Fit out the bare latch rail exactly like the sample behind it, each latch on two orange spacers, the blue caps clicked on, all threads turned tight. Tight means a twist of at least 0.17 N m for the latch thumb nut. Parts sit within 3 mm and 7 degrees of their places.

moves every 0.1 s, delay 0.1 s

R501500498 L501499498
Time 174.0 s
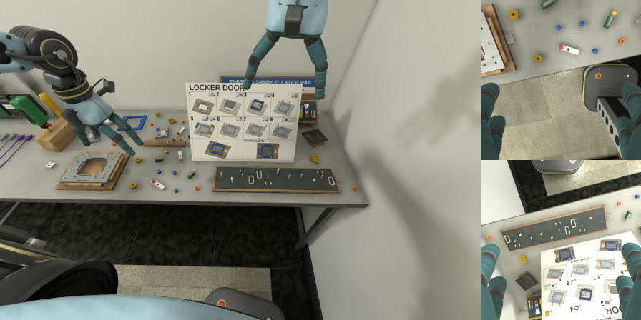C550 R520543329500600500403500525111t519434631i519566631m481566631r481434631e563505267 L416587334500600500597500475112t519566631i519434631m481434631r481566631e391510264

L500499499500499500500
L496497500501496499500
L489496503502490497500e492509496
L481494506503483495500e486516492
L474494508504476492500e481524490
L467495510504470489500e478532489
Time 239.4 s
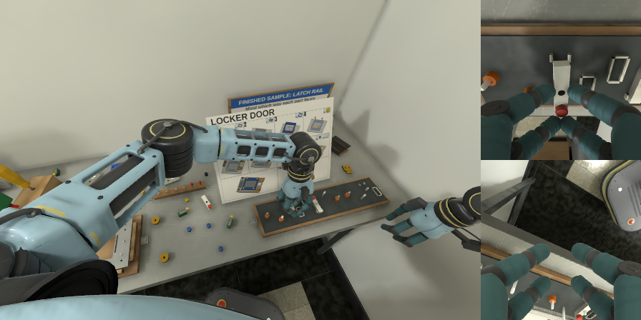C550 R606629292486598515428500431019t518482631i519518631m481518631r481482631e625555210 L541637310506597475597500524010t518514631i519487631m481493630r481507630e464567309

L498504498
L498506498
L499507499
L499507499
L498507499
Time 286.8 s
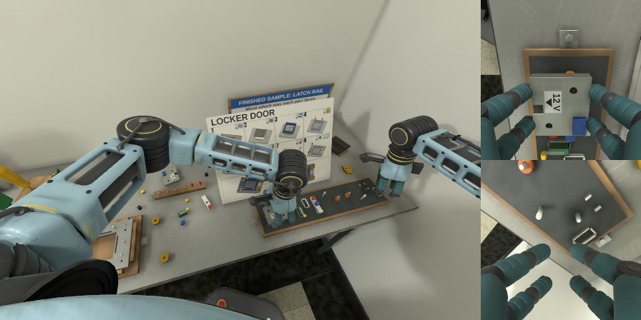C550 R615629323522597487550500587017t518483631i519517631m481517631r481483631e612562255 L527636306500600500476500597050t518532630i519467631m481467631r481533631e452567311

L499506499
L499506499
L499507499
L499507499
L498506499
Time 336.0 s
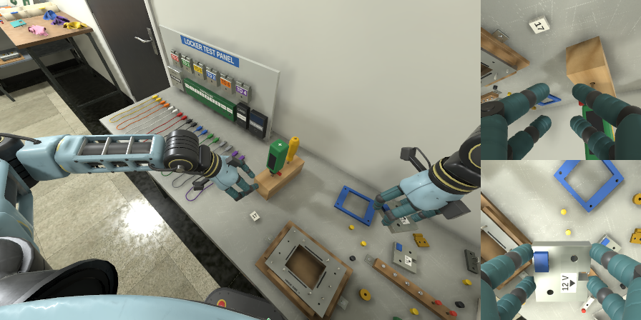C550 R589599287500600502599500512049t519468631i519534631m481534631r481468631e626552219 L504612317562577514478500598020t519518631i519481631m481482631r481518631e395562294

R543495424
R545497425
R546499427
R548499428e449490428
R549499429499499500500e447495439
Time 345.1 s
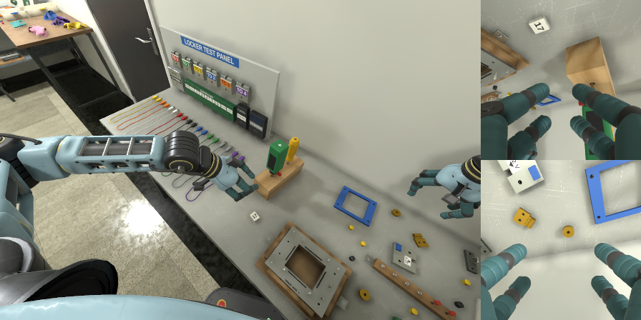C550 R629615306512599508440501580063t519460631i519540631m481539631r481460631e625559224 L504612317562577514478500598020t519518631i519481631m481482631r481518631e395562294

R515565520502486498500
R509553512502489498500
R505533505
R502516502
hold
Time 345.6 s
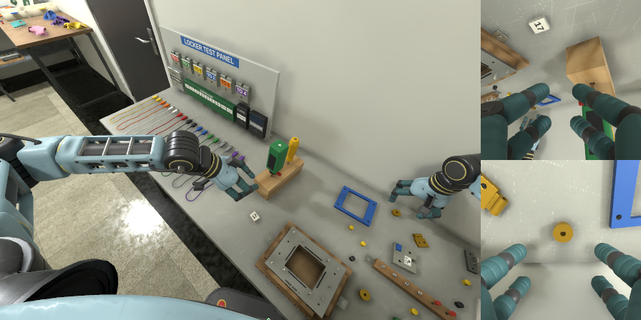C550 R634638314512599512428500569063t519460631i519540631m481539631r481460631e621568232 L504612317562577514478500598020t519518631i519481631m481482631r481518631e395562294

hold
hold
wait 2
R498502500t500512500i500488500m500488500r500512500
R497505500
R497510500501499500500t500508500i500492500m500493500r500508500
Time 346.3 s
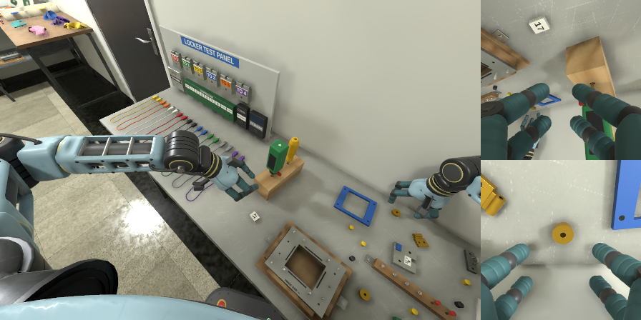C550 R634639314512598512428500569058t519463631i519538631m481537631r481462631e621568232 L504612317562577514478500598020t519518631i519481631m481482631r481518631e395562294

R498512500t500505500i500491499m500491499r500509499
R499513499i500497500m500497500r500503500
R499512499t500506499i500490498m500490498r500510498
R499511499t500500501i500500501m500499500r500501500
R499509499t500499501m500501501r500499501
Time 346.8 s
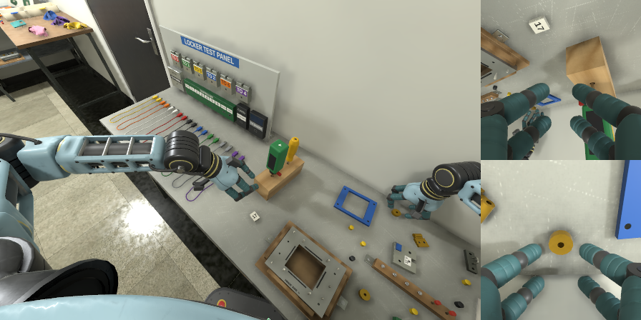C550 R634645314512598513427500569032t519475630i519524630m481524630r481477630e620570233 L504612317562577514478500598020t519518631i519481631m481482631r481518631e395562294

R499507500r500496501
R499505499i500502500
Rm500501500
hold
hold
Rt500506500i500495500m500495500r500505500
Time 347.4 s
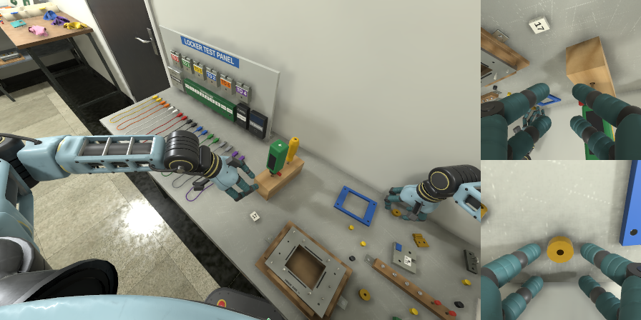C550 R634647314512598513427500568036t519473632i519526631m481526631r481474631e620571234 L504612317562577514478500598020t519518631i519481631m481482631r481518631e395562294

hold
Rt500506500i500495500m500495500r500505500
Rt500506500i500495500m500495500r500505500
Rt500506500i500495500m500495500r500505500
Rt500506500i500495500m500495500r500505500
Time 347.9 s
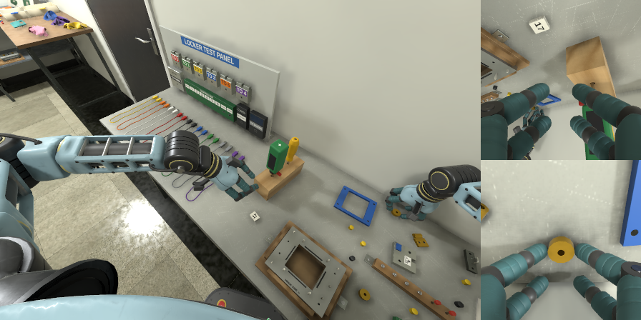C550 R634647314512598513427500568023t519481632i519520631m481520631r481480631e620571234 L505612317562577514478500598020t519518631i519481631m481482631r481518631e396562294

Rt500501499i500500499m500495500r500505500
Ri500500499m500495500r500505500
Rm500495500r500505500
Rm500495500r500505500
Ri500501500m500495500r500505500
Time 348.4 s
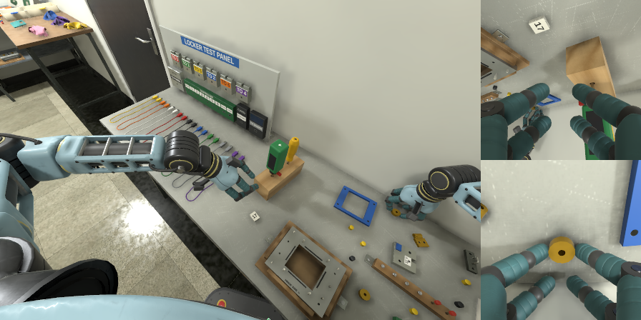C550 R634647314512598513427500568022t519482631i519521631m481513631r481487631e620571234 L505612317562577514478500598020t519518631i519481631m481482631r481518631e396562294

Rm500495500r500505500
Rm500495500r500505500
Rm500495500r500505500
Rt500503499i500495499m500496498r500504498
Rt500505499i500493499m500494497r500506497
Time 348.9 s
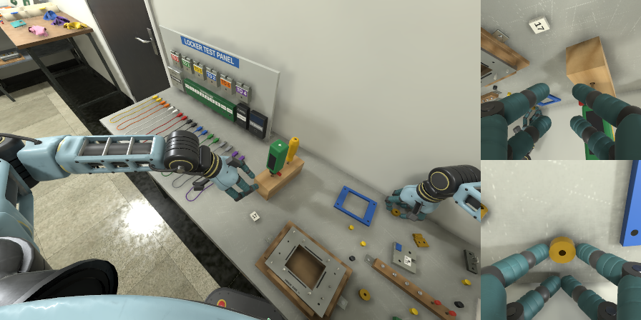C550 R634647314512598513427500569023t519482631i519522631m481507632r481493632e620571234 L504612317562577514478500598020t519518631i519481631m481482631r481518631e395562294

R499496500t500504499i500494499m500496497r500504497 L493499501
R499489499m500496498r500504498 L482499504
R491475497 L466499508
R476458491500502500500m500495498 L450499511
R457452485500503500500i500494498r500505498 L439499514
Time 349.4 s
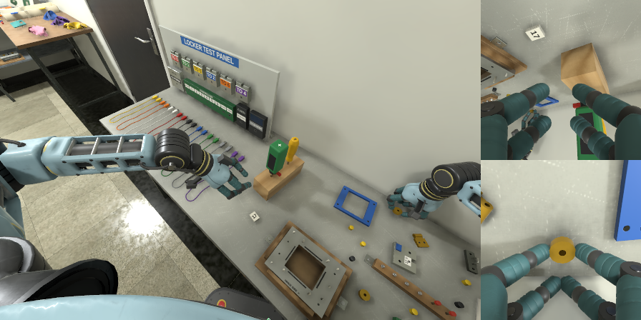C550 R632643314512598513427500569020t519483631i519520631m481506631r481493630e620570233 L497612319562577514478500598020t519518631i519481631m481482631r481518631e391561290

R440458478500504500500t500504499i500493498m500494498r500506498 L434499515
R428472474500504500500t500505499i500492498m500493497r500507497 L439499515
R422486472499504500500t500506498i500491497m500492496r500508496 L450499513
R420495472499503501500i500490497m500491496r500509496e499502503 L466499509
R419499472499503501500t500507497i500489496m500490495r500510495 L482499505
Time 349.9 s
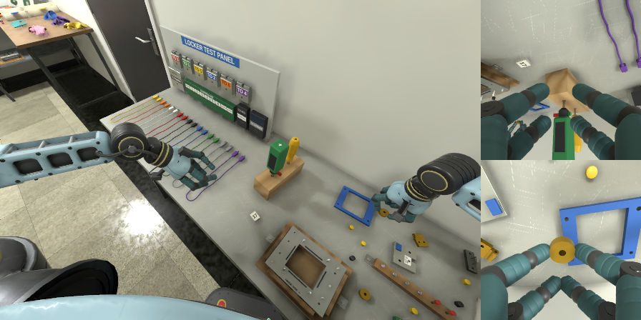C550 R606629305514598513431500573019t519484631i519520631m481506630r481494630e624566226 L474612325563577514478500598020t519518631i519481631m481482631r481518631e380554273

R418499471499504501500
R418500470500504501500t500506498
R418500470500504501500 L499500499
R418500470500504501500
R425500473
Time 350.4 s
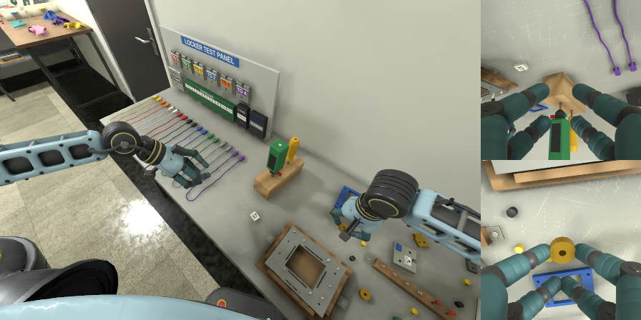C550 R572629294514598512435500576019t519484630i519519631m481506630r481494630e621571233 L471612326562577514478500598020t519518631i519481631m481482631r481518631e379553270

R438499478500503501500
R457499484
R477499490
R491500495e495501507
hold
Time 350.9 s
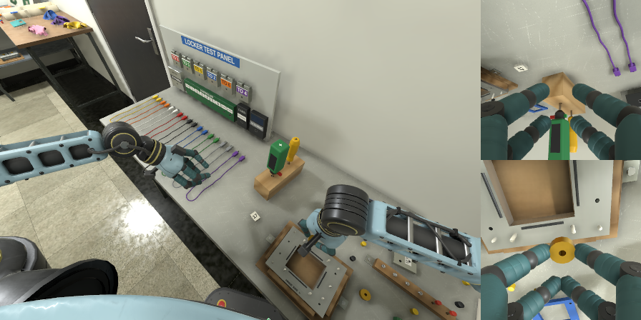C550 R552629287514598512438500578019t519484630i519519631m481506630r481494630e612580245 L471612326562577514478500598020t519518631i519481631m481482631r481518631e379552270

R500500499 L501499499
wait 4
R501500499 L501500498
hold
hold
L501499499
hold
hold
B499497496
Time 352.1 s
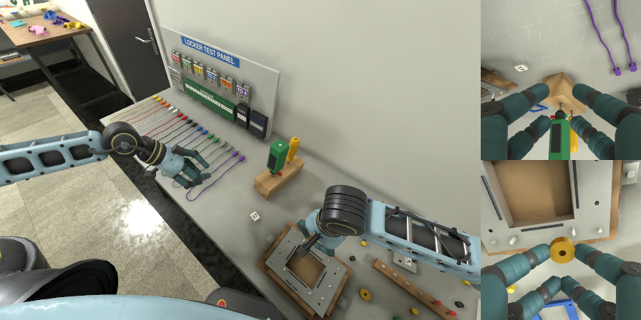C550 R551629287514598511438500578019t519484630i519519631m481506630r481494630e612580246 L471612326562577514478500598020t519518631i519481631m481482631r481518631e379553270

B497490486
R502500499500500500500 B495480472
B492470457
R505500497 B488461445
B486454436
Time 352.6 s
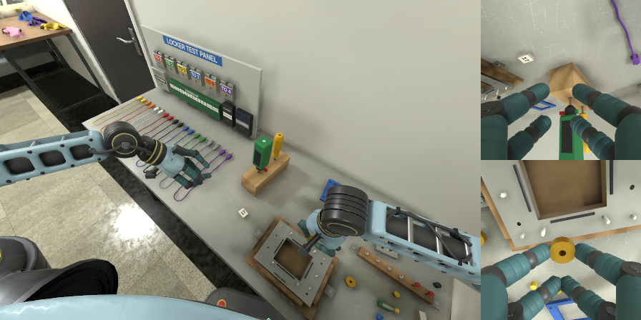C550 R553629286514598511438500578019t519484630i519519631m481506630r481494630e614580244 L472612326563577514478500598020t519518631i519481631m481482631r481518631e381553270

R501499497 B485451431
B484450428
B484451429
B485454434
B487460443
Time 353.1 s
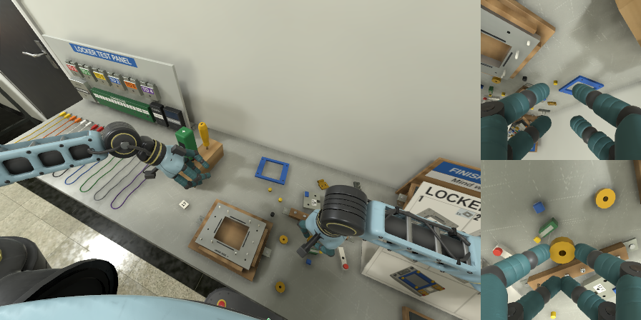C550 R551630286514598511438500578019t519484630i519519631m481506630r481494630e611580245 L471612326562577514478500598020t519518631i519481631m481482631r481518631e379552270

B490467453
B494476466
B497487481
hold
hold
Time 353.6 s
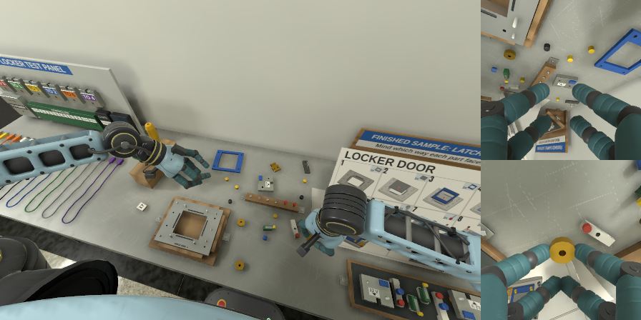C550 R551630287513598511438499578019t519484630i519519631m481506630r481494630e610580247 L470612326562577514478500598020t519518631i519481631m481482631r481518631e377553271

hold
hold
hold
hold
hold
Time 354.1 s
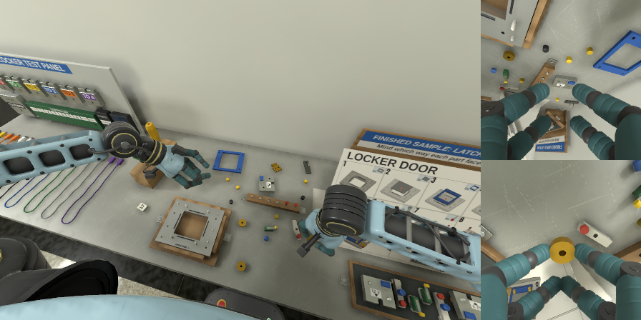C550 R552629287514598511438500578019t519484630i519519631m481506630r481494630e612580246 L471612326562577514478500598020t519518631i519481631m481482631r481518631e379553270

hold
R504486499
R513472498500501500500
R531461495500502500500
R548459492500503500500
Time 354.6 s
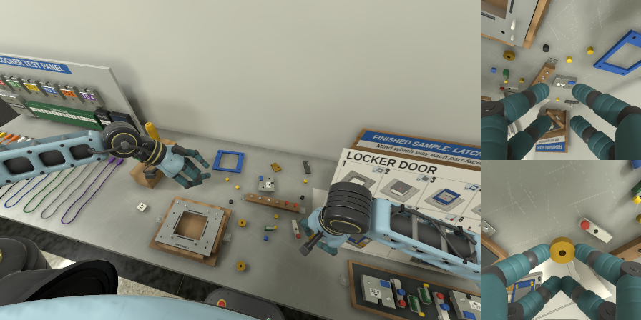C550 R553626287514598511438500578019t519484630i519519631m481506630r481494630e613578245 L471612326562577514478500598020t519518631i519481631m481482631r481518631e379553270

R563464489500503500500
R572473486500504500500
R577484483
R578492480499504499500
R577497476499503499500
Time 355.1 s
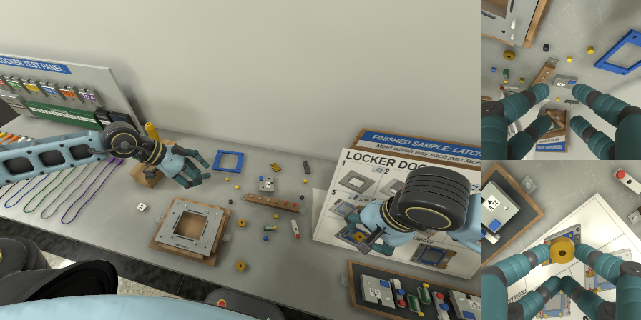C550 R578612282513599511441499581019t519484630i519519631m481506630r481494630e625562223 L471612326562577514478500598020t519518631i519481631m481482631r481518631e379553270

R576499473500504499500
R575502470500503499500
R574505468500504499500e482462447
R572511465500504499500e481470456
R569518464500504499500
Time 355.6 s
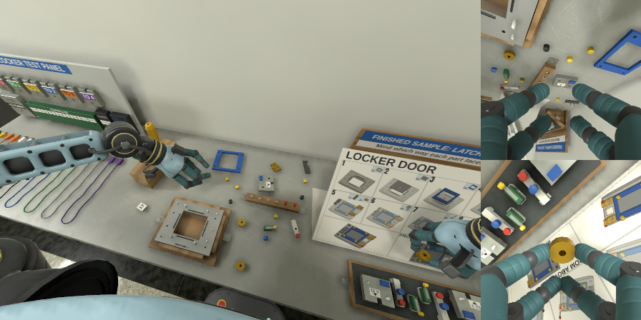C550 R610613272514599510445500584019t519484630i519519631m481506630r481494630e622543194 L471612326562577514478500598020t519518631i519481631m481482631r481518631e379553271

R565527463500503499500
R558535464500503499500
R544538470500503499500
R529536479
R514525488
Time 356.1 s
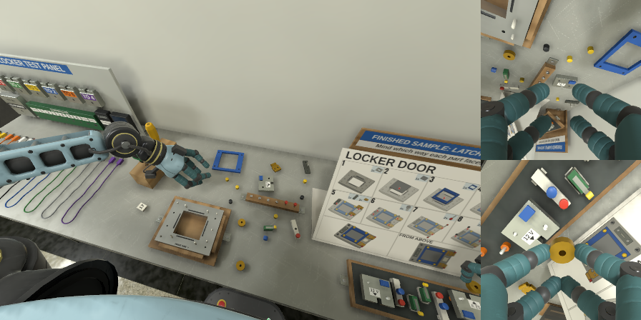C550 R636624258515598509449499586019t519484630i519519631m481506630r481494630e617536185 L471612326562577514478500598020t519518631i519481631m481482631r481518631e379553271

hold
hold
hold
hold
hold
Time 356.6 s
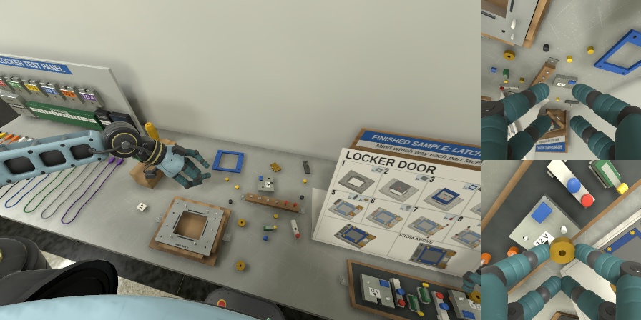C550 R640631255515598509450500587019t519484630i519519631m481506630r481494630e617536186 L471612326562577514478500598020t519518631i519481631m481482631r481518631e379553271

hold
hold
R498499500
hold
hold
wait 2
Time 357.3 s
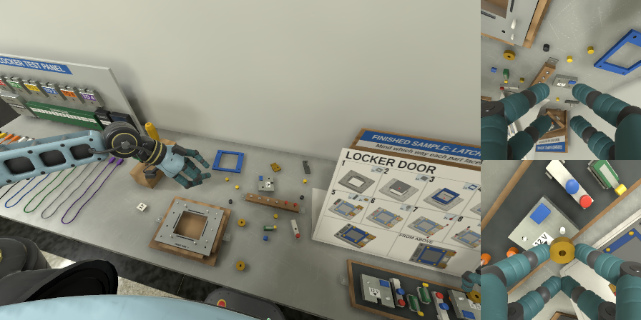C550 R639631255515598509450500587019t519484630i519519631m481506630r481494630e618537186 L471612326562577514478500598020t519518631i519481631m481482631r481518631e379553271

R500501501
R500502503
R500506503
R500508502
R500507500500499501500
hold
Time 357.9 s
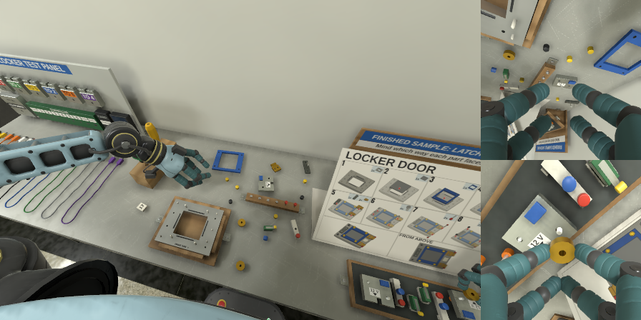C550 R639633256515598509450500587019t519484630i519519631m481506630r481494630e618538187 L471612326562577514478500598020t519518631i519481631m481482631r481518631e379553271

hold
hold
hold
R498500498
R497500497
R495500495
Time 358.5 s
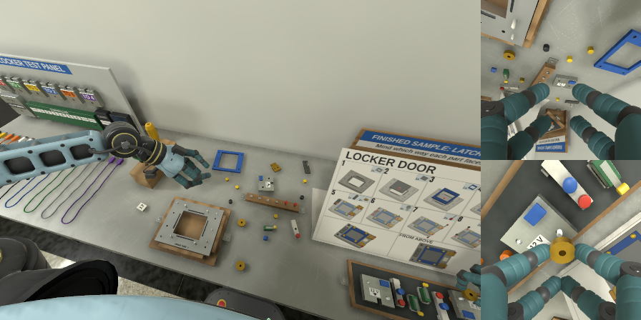C550 R639634256514599509449500586019t519484630i519519631m481506630r481494630e619538188 L471612326562577514478500598020t519518631i519481631m481482631r481518631e379553271

R495500494
R495501495
R496503496
R498505498
R499506499
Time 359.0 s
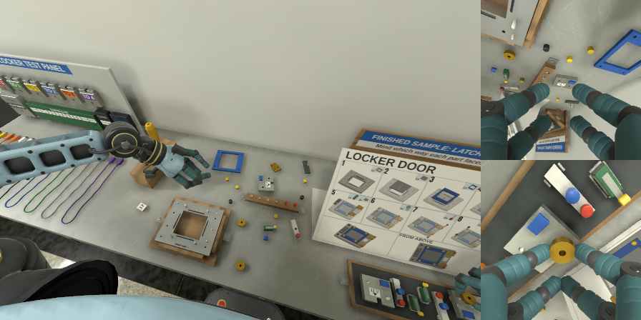C550 R638635254515599509450500586019t519484630i519519631m481506630r481494630e618537187 L471612326562577514478500598020t519518631i519481631m481482631r481518631e379553271

R500505499
hold
hold
hold
hold
R500500496500522500500
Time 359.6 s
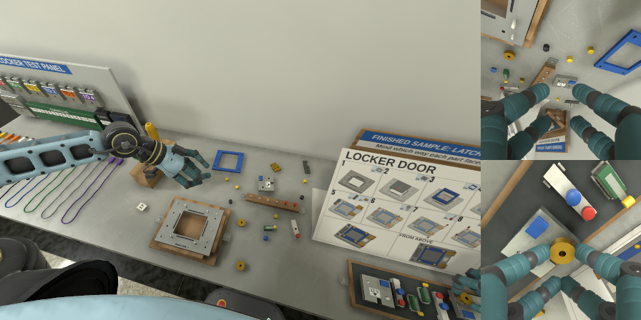C550 R638636254514599509450500586018t519484630i519519630m481506630r481494630e619538188 L471612326562577514478500598020t519518631i519481631m481482631r481518631e379553271

R500500494500543500500t500508498i500486495m500488494r500512494
R500500492500559500500m500487494r500513494
R499499491500564500500e504510506
R497499491500565499500t500508497e504511506
R496499492500566499500i500486495e504511507
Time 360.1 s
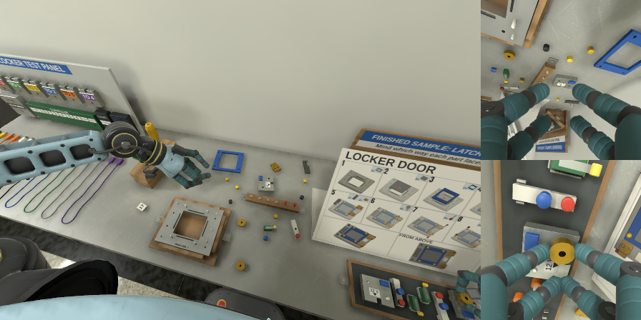C550 R638636251517599498514500599018t518484631i519519630m481505630r481494630e619540189 L471612326562577514478500598020t519518631i519481631m481482631r481518631e379553271

R494500493500566500500e504509508
R493500494500566500500e503508505
R492500495500566500500
R492500496500562500500
R494499498500545500500
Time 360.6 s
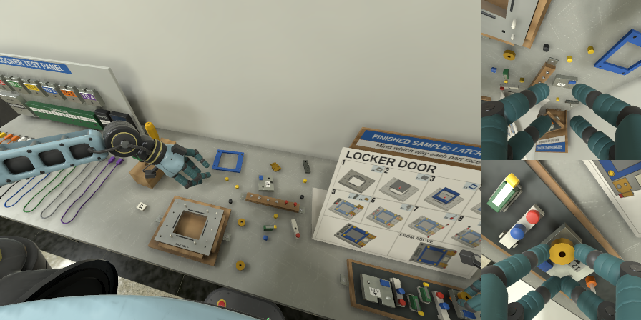C550 R635636249508599485589500546018t518484631i519519630m481505630r481494630e621543191 L471611326562577514478500598020t519518631i519481631m481482631r481518631e379553271

hold
hold
hold
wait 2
R500499499t500504499i500493498m500493497r500507497
R501498498499497500500t500501500i500501500m500499500r500499500
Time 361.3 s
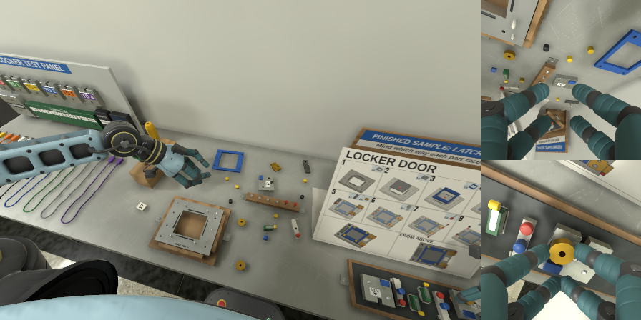C550 R634636248503599483598500518018t518484631i519519630m481505630r481494630e621543192 L471611326562577514478500598020t519518631i519481631m481482631r481518631e379553271

R503498499499478500500t500498500i500502500m500502500r500498500
R506499501500457500500t500496500i500504500m500504500r500496500
R507499503500441500500t500492500i500508500m500514500r500487500
R507499504500435500500t500492500i500506500m500515500r500486500
R505499506500433500500t500498500i500501500m500512500
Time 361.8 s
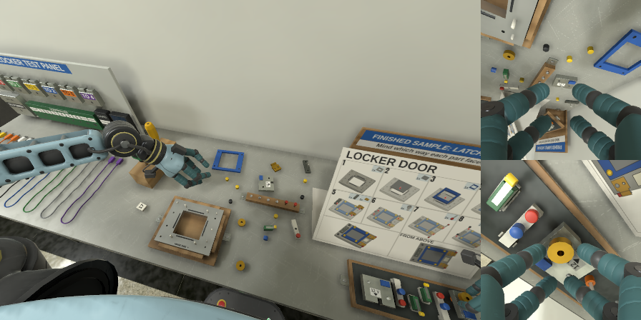C550 R636635249511598486579500562031t518477631i519525631m481514631r481486631e621542191 L471611326562577514478500598020t519518631i519481631m481482631r481518631e379553271

R504500507500433500500i500498500m500507500r500494500
R502500508500432500500e496495491
R501499508500432500500
R499499508500432500500
R497500508500432500500
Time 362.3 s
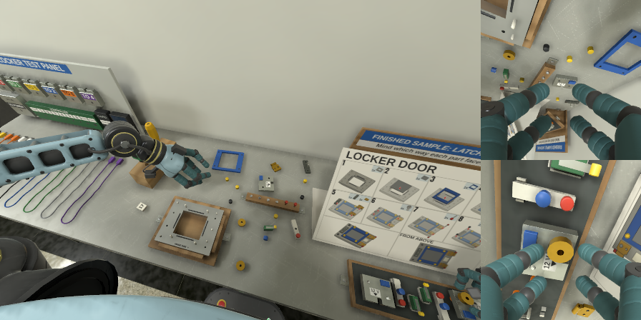C550 R638636253517598501492500600031t518477631i519524630m481523631r481477631e620540189 L471612326562577514478500598020t519518631i519481631m481482631r481518631e379553271

R495500507501432500500
R494499506501432500500
R493499505501432500500
R494499503501436499500
R502499499507454497500e495497491
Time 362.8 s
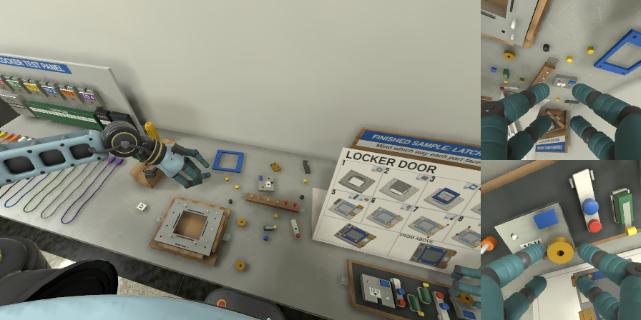C550 R636636256508599515412500548030t518477631i519524630m481523631r481477631e618537187 L471612326562577514478500598020t519518631i519481631m481482631r481518631e379553271

R512499497512475496500
R517499506511491497500
R513499517
R492500521i500492500
R470500517i500490499
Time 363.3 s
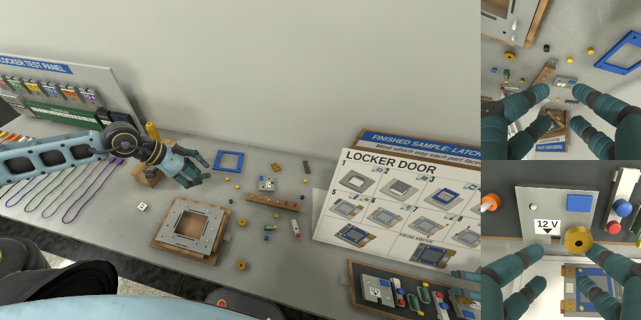C550 R640636260506596528402500519035t518477631i519529631m481523631r481477631e618537186 L471612326562577514478500598020t519518631i519481631m481482631r481518631e380553271

R466500499i500496500
R476498480
R484497468i500501500
R491498464
R509499467t502509498e489489487
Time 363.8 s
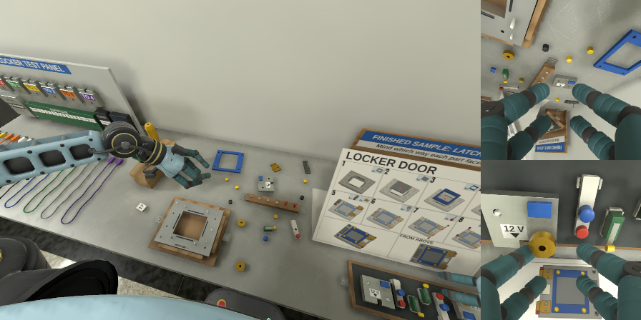C550 R630636256506596529402501519039t517467633i519523631m481523631r481477631e615534183 L471612326562577514478500598020t519518631i519481631m481482631r481518631e379553270

R528498479t502512498e495498492
R532499500t501505499
R523502519t500501500
R515502531500500500500t499498500
R509500535
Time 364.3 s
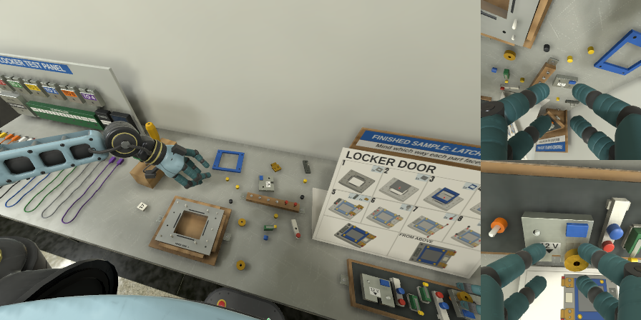C550 R638636253505596528402500519033t519478631i519527631m481523631r481477631e615534183 L471612326562577514478500598020t519518631i519481631m481482631r481518631e379553271

R491500531i500491499
R470501520i500488498
R466500499i500495499
R475499480i500499500
R484498467
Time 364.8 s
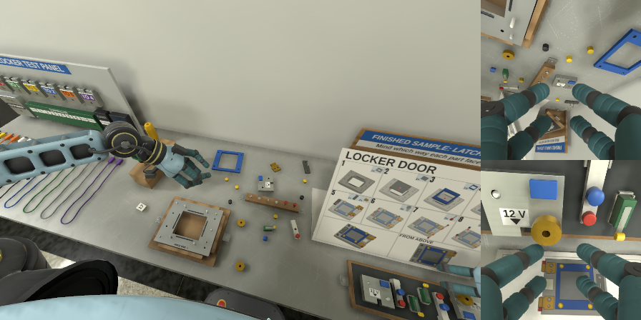C550 R631636261506596528402500519030t518476631i519523631m481523631r481477631e617537186 L471612326562577514478500598020t519518631i519481631m481482631r481518631e379553271

R490498464
R509498468t501509499e488488485
R529498479t502512499
R533499500t501505500
R523502519t500501500
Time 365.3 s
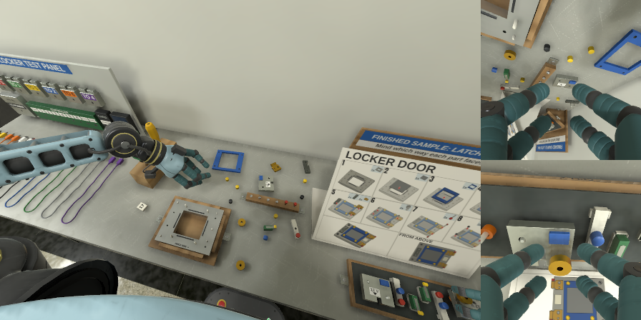C550 R635635251506596529402500519029t519478631i519523631m481523631r481477631e614531181 L471612326562577514478500598020t519518631i519481631m481482631r481518631e380553271

R514502531t500499500
R509500535t500498500
R491501531t500499500i500490499
R470501520i500488498
R466500499i500495499
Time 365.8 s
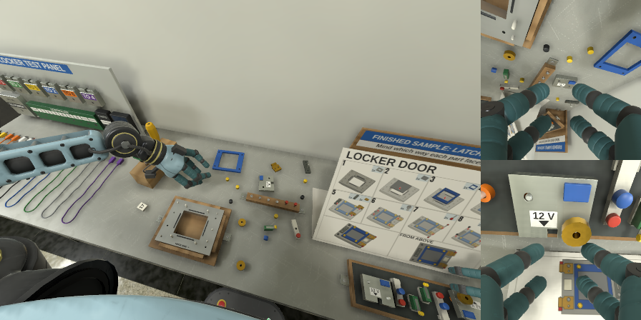C550 R638636261505596528402500519032t519477631i519525631m481523631r481477631e618537186 L471612326562577514478500598020t519518631i519481631m481482631r481518631e379553271

R475498480i500499500
R484497467
R490498464i500501500
R509498467t501509498e488489485
R529498479t501512498
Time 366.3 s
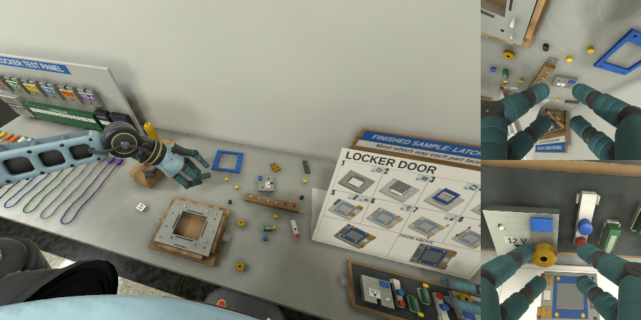C550 R629636253506596529402501519036t518470632i519523631m481523631r481477631e614531183 L471612326562577514478500598020t519518631i519481631m481482631r481518631e378553270

R532500500t500505499
R523502519t500501500
R515502531t500498500
R509500534
R491500531i500490499
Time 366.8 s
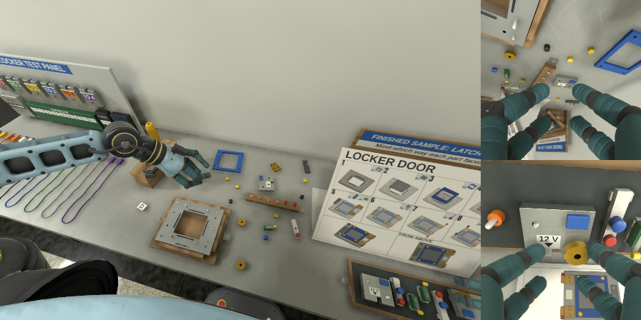C550 R639635257505596528402500519040t519477631i519534632m481523631r481477631e616534185 L471612327562577514478500598020t519518631i519481631m481482631r481518631e380553272

R470501520i500487499
R466500499i500494499
R475498480i500499500
R484497467i500501500
R490498464
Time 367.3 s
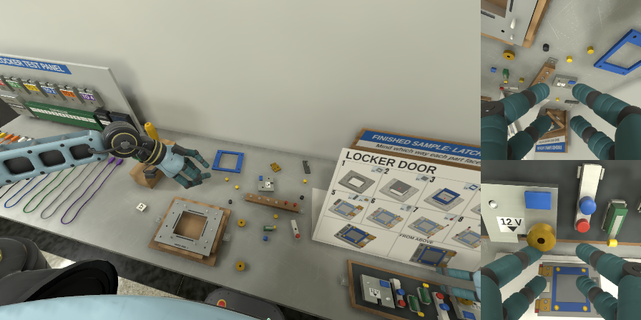C550 R631635259506595529402501519033t518472632i519522631m481523631r481477631e617535186 L471612326562577514478500598020t519518631i519481631m481482631r481518631e379553271

R509499468t501509499
R529498479t501512499e496499493
R533499500t500505499
R523501519t500501500
R514502531t500499500
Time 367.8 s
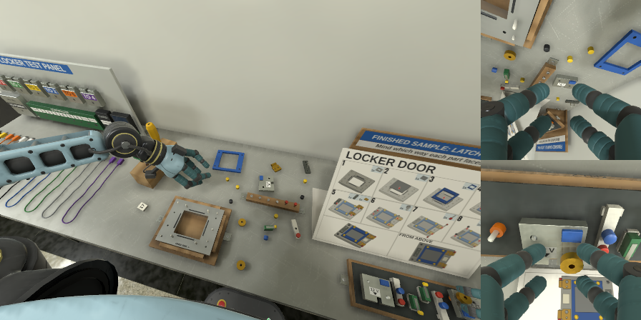C550 R638635252506596529402500519028t519478631i519523631m481523631r481477631e614531183 L471612327562577514478500598020t519518631i519481631m481482631r481518631e380553272

R509501535
R491501531t500499500i500491499
R470501520i500488498
R466500498i500495499
R476498480i500499500
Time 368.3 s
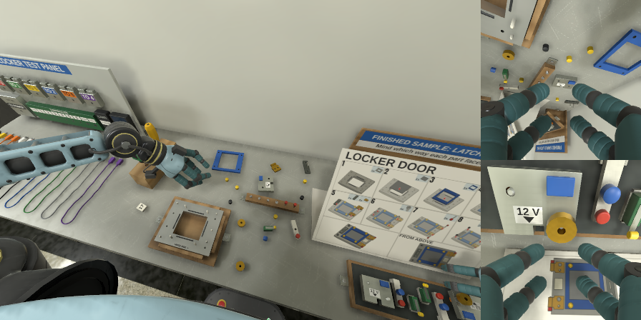C550 R634636262506596528402500519029t519477631i519523631m481523631r481477631e618537187 L471612326562577514478500598020t519518631i519481631m481482631r481518631e378553270

R484497467
R490498464
R508499467t501508499
R528498480t501511498e496499494
R533499501
